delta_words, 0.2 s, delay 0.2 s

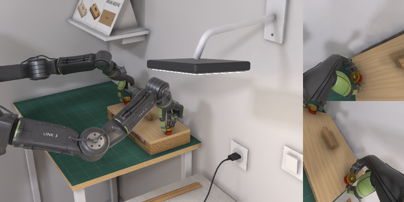R 41 713 1381, 0 100 1, 47 -1 88, 36, tips 15 21 124, 23 72 126, 6 72 125, -10 40 66, -22 39 59. L -129 715 1668, -1 100 0, -71 -1 -71, 36, tips 14 -21 124, 24 -73 125, 6 -72 125, -10 -40 66, -21 -39 60. Base. Camera 805, -1 40 92, 100 3 0

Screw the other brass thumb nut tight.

R left 1 up 20 near 2 tipaway 0 open 10t500493500i500507500m500507500r500500500l501499501 L left 1 up 20 near 1 open 11t500508500i500493500m500492500r500500500l500500500 B500500500
